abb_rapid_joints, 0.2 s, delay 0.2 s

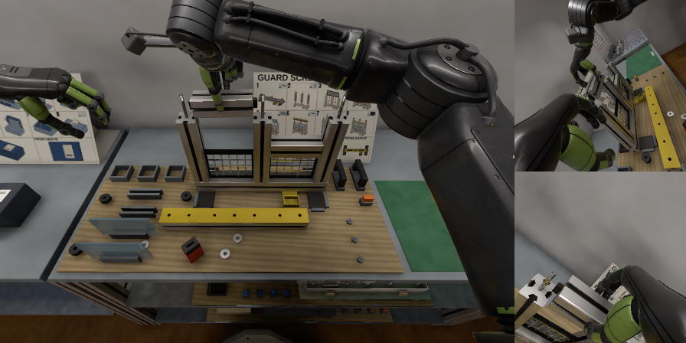R joints 101 1 -83 77 55 -90 72, 567 80 346, 13 -7 -99, 99 1 13, 41, tips 16 17 125, 23 73 125, 6 73 125, -10 43 56, -22 42 51. L joints 77 74 -59 88 132 -75 -56, 465 322 344, 11 -32 -94, -32 89 -34, 40, tips 15 -19 124, 24 -74 125, 7 -75 125, -10 -40 66, -21 -39 60. Torso joints 460. Base. Head 0 49. Camera 103 3 626, 66 0 -75, 0 -100 0
T_ROB_R: MoveAbsJ [100.8,0.8,-83.4,76.9,54.8,-90.2,72.4], vmax, fine, tool0;
T_ROB_R: g_MoveTo 40.5;
T_ROB_R: Set_thumb [16.2,17.0,124.5];
T_ROB_R: Set_index [23.3,72.6,125.4];
T_ROB_R: Set_middle [5.9,72.5,124.6];
T_ROB_R: Set_ring [-10.0,43.1,56.1];
T_ROB_R: Set_little [-22.1,42.1,50.6];
T_ROB_L: MoveAbsJ [76.6,73.9,-58.5,88.1,132.5,-75.5,-56.2], vmax, fine, tool0;
T_ROB_L: g_MoveTo 40.1;
T_ROB_L: Set_thumb [15.3,-19.4,124.1];
T_ROB_L: Set_index [24.0,-74.3,124.8];
T_ROB_L: Set_middle [6.6,-74.6,125.4];
T_ROB_L: Set_ring [-9.7,-40.4,66.2];
T_ROB_L: Set_little [-21.0,-39.3,59.6];
Set_torso [459.7];
Set_base [0.0,0.0,0.0];
Set_head [0.0,48.7];

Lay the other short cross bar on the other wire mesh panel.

T_ROB_R: MoveAbsJ [99.5,0.9,-84.1,77.0,53.3,-89.1,72.8], vmax, fine, tool0;
T_ROB_R: g_MoveTo 25.6;
T_ROB_R: Set_thumb [17.3,36.0,120.5];
T_ROB_R: Set_index [22.4,64.2,123.8];
T_ROB_R: Set_middle [5.8,63.8,121.9];
T_ROB_R: Set_ring [-10.1,43.3,56.0];
T_ROB_R: Set_little [-21.4,41.3,50.9];
T_ROB_L: MoveAbsJ [76.5,73.9,-58.5,88.2,132.5,-75.5,-56.2], vmax, fine, tool0;
T_ROB_L: g_MoveTo 39.5;
T_ROB_L: Set_thumb [15.4,-19.5,124.1];
T_ROB_L: Set_index [24.0,-74.4,124.8];
T_ROB_L: Set_middle [6.5,-74.6,125.4];
T_ROB_L: Set_ring [-9.8,-40.6,65.4];
T_ROB_L: Set_little [-21.6,-39.4,59.1];
Set_base [0.2,0.1,0.0];
